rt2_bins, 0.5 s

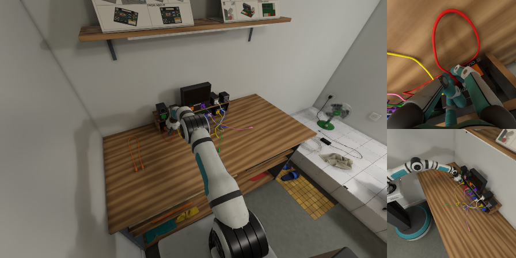R 868 -45 37, 40 2 -92, 92 3 40, 25, tips 0 28 100, 9 -2 147, 11 13 147, -11 12 147, -8 -3 147. Base. Camera 19 153 835, 67 -30 -68, -41 -91 0

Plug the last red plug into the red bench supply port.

0 131 128 128 128 125 128 240 128 128 128 126 128 127 128 128 128 128 128 128 129 129 127 128 128 128
